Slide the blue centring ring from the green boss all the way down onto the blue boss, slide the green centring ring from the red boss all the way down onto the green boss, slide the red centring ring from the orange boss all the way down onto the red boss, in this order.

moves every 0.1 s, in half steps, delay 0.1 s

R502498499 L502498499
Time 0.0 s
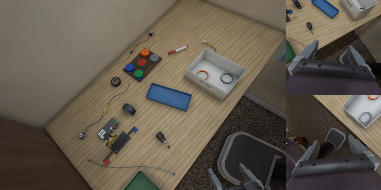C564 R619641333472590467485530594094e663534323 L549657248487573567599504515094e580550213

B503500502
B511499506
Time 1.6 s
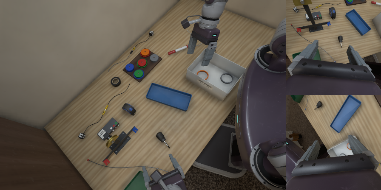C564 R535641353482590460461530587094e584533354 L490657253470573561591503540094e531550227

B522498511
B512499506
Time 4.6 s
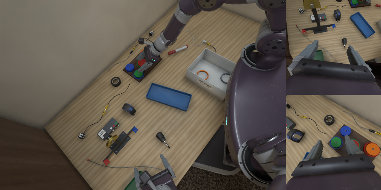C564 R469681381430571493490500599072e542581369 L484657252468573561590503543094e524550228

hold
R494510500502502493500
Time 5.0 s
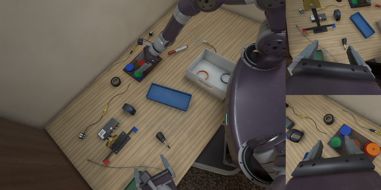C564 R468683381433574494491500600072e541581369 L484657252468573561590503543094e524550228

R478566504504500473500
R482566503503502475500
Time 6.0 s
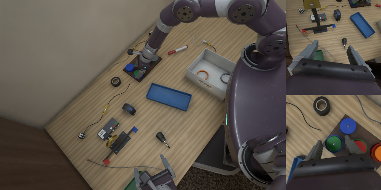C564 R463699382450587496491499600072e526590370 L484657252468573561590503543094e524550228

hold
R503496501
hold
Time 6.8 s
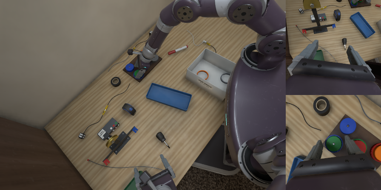C564 R463699382450586496491499600072e526590370 L484657252468573561590503543094e524550228

R503510501
R503510501
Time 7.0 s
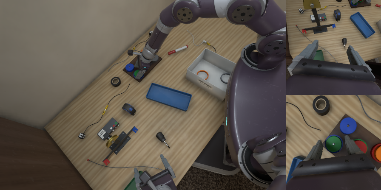C564 R463700382450587496491500600072e526591370 L484657252468573561590503543094e524550228

R504510499
R504510499
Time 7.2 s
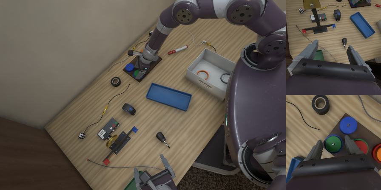C564 R463702382450587496491500600072e526593370 L484657252468573561590503543094e524550228

R502510499
R501508502
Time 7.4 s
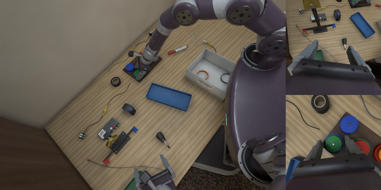C564 R463703382450587496491500600072e526594370 L484657252468573561590503543094e524550228

R503504501
hold
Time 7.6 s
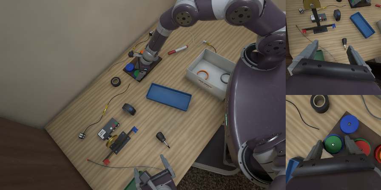C564 R463704382450587496491499600072e526595370 L484657252468573561590503543094e524550228

hold
R502498499500500500460
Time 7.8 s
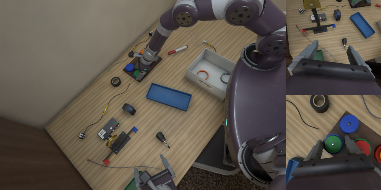C564 R463704382450587496491500600072e526595370 L484657252468573561590503543094e524550228

R502500499500500500460
R503500501498500501490
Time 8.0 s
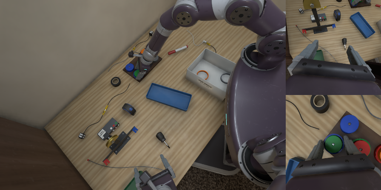C564 R463704382450587496491499600065e526595370 L484657252468573561590503543094e524550228

R503500501498500501490
R503500501500500500490
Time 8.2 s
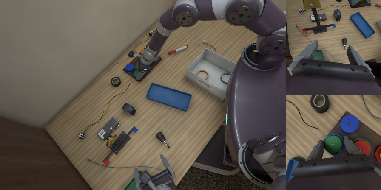C564 R463704382450586496491500600065e526595370 L484657252468573561590503543094e524550228

R503494501
R503484501
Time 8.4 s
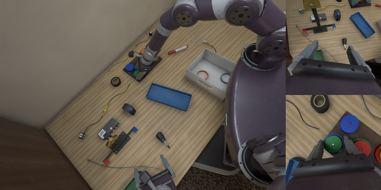C564 R463704382450586496491500600065e526595370 L484657252468573561590503543094e524550228

R500472500
R499466503
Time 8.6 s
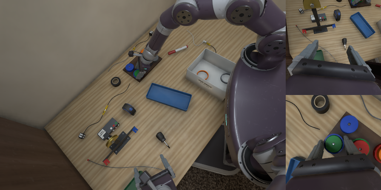C564 R463702382450586496491500600065e526594370 L484657252468573561590503543094e524550228

R489472511
R474480526
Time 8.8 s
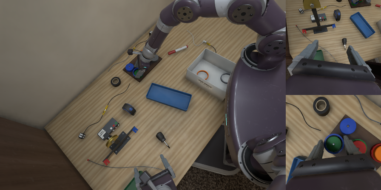C564 R463698382450586496491500600065e527591370 L484657252468573561590503543094e524550228

R456490541500502500500
R445496552
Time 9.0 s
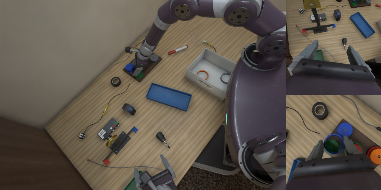C564 R459697385450587496491500600065e525590372 L484657252468573561590503543094e524550228

R448504548
R461508537499502503500
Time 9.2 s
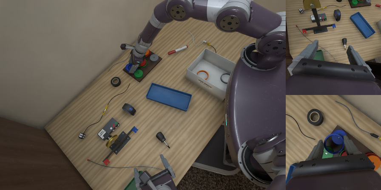C564 R453697391451587496492500600065e522592375 L484657252468573561590503543094e524550228

R478504520
hold
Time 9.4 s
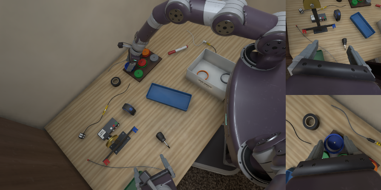C564 R449699395451587496492501600065e521597377 L484657252468573561590503543094e524550228

hold
hold
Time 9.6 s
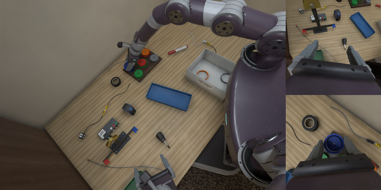C564 R449698395450586496493501600065e521598377 L484657252468573561590503543094e524550228

R503498501
hold
hold
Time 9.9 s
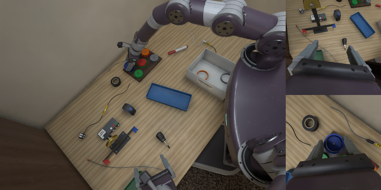C564 R449698395450586496493500600065e521598377 L484657252468573561590503543094e524550228

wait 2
R504500500
R505504502
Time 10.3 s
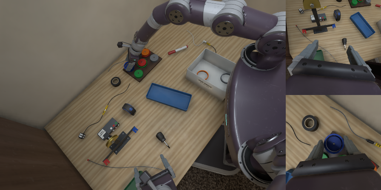C564 R449698395450586496493500600065e521598377 L484657252468573561590503543094e524550228

R505508502
R504510500
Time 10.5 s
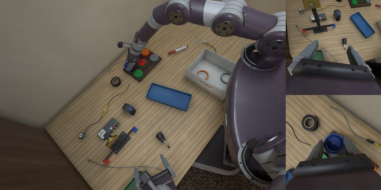C564 R449699395450586496493500600065e521599377 L484657252468573561590503543094e524550228

R502510499
R504512500
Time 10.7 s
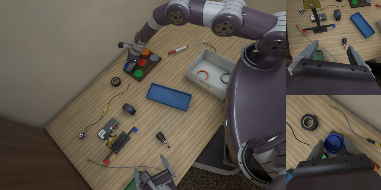C564 R449700395450586496492501600065e521600377 L484657252468573561590503543094e524550228

R504516500502500499500
R503512501
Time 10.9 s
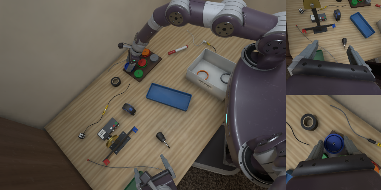C564 R449701395450586496492501600065e521601377 L484657252468573561590503543094e524550228

R503508501
R503508501
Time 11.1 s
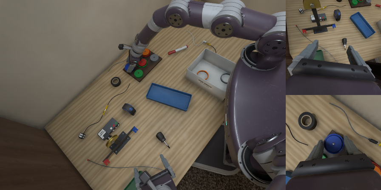C564 R449703395450587496492500600065e521602377 L484657252468573561590503543094e524550228

R503508501
hold
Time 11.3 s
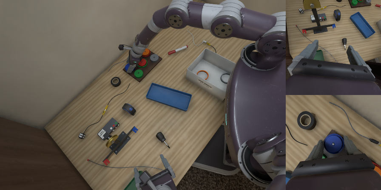C564 R449704395450586496492500600065e521603377 L484657252468573561590503543094e524550228

hold
R503500501500500500510
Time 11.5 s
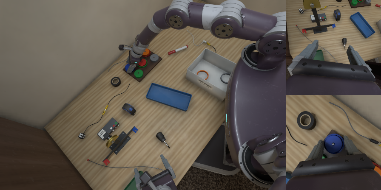C564 R449704395450586496492500600065e521603377 L484657252468573561590503543094e524550228

R502496499500500500507
R502484499
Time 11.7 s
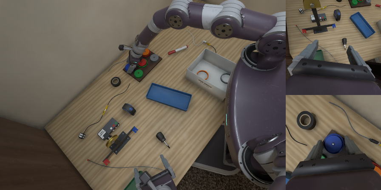C564 R449704395450587497492499600075e521603377 L484657252468573561590503543094e524550228

R504476499
R504474499
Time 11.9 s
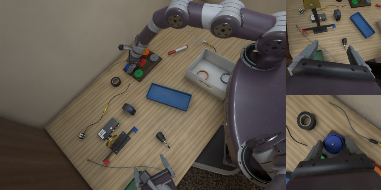C564 R449703395450587497492499600072e521602377 L484657252468573561590503543094e524550228

R504472500
R522476506
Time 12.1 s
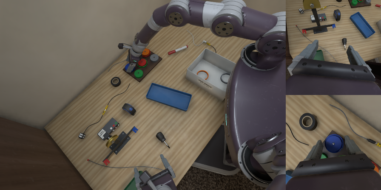C564 R449700395450586497493499600072e521600377 L484657252468573561590503543094e524550228

R543482515
R565492524
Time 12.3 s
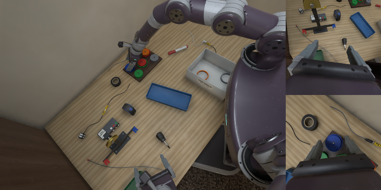C564 R451698396450586497493499600072e522596378 L484657252468573561590503543094e524550228

R578500527
R572508523499500498500
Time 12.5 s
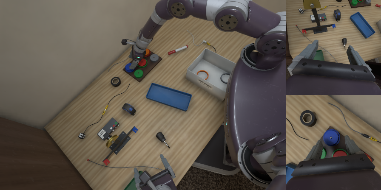C564 R457697398450586497493499600072e524592380 L484657252468573561590503543094e524550228

R553514515
R532510509
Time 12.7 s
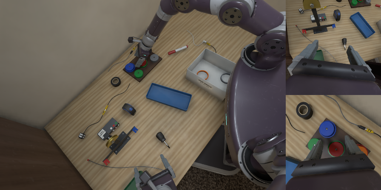C564 R465697401450586497493499600072e527590383 L484657252468573561590503543094e524550228

hold
hold
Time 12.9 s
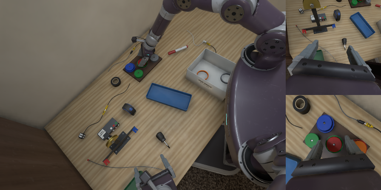C564 R468699402450586497493500600072e529591384 L484657252468573561590503543094e524550228

hold
hold
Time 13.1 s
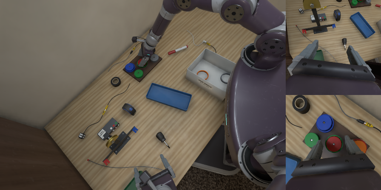C564 R468699402450587497493500600072e529591384 L484657252468573561590503543094e524550228

R504502499
R504506500
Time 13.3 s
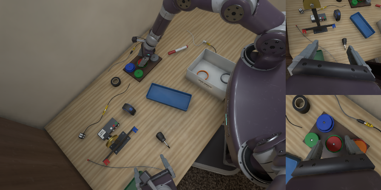C564 R468699402450587497493500600072e529591384 L484657252468573561590503543094e524550228

R503508501
R502510499
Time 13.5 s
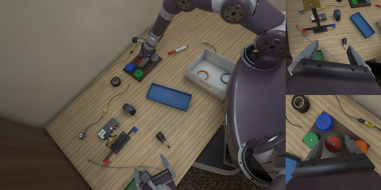C564 R469700402450587497493500600072e529591384 L484657252468573561590503543094e524550228

R502510499
R504510499
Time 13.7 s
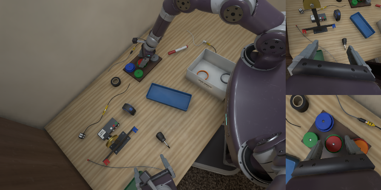C564 R469701402450587497493500600072e529592384 L484657252468573561590503543094e524550228

R502508499
R502508499
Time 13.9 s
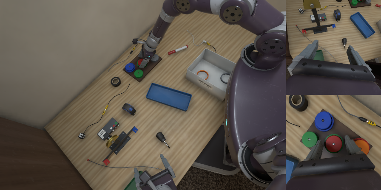C564 R469703402450587497493500600072e529594384 L484657252468573561590503543094e524550228

R503510501
hold
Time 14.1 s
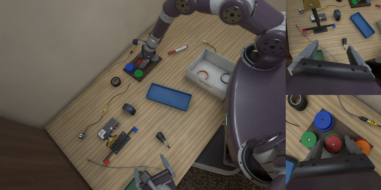C564 R469704402450587497493500600072e529595384 L484657252468573561590503543094e524550228

R502500499
R502498499
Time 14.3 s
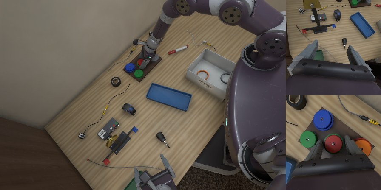C564 R469704402450587497493500600072e528596385 L484657252468573561590503543094e524550228

hold
R502498499498500501460
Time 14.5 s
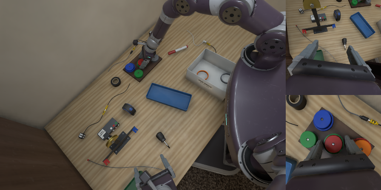C564 R469705402450587497493500600072e529596385 L484657252468573561590503543094e524550228

R502498499498500501460
R502498499500500500490
